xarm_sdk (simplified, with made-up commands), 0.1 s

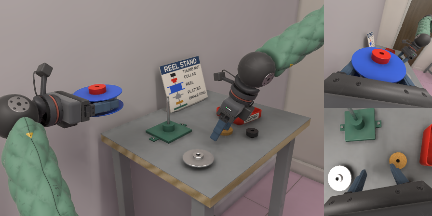R 728 -232 37, 40 1 -92, 2 -100 0, 67. L 941 13 169, -6 -99 -14, -100 6 0, 87. Camera 417 439 418, 57 -73 -39, -80 -60 -4
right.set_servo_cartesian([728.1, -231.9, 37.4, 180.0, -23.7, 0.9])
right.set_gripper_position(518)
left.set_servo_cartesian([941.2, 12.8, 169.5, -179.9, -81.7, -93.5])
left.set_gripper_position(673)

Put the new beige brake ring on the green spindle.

right.set_servo_cartesian([730.6, -241.3, 52.8, 180.0, -23.6, 0.4])
left.set_servo_cartesian([941.4, 12.5, 169.8, -179.9, -81.8, -93.6])
left.set_gripper_position(628)
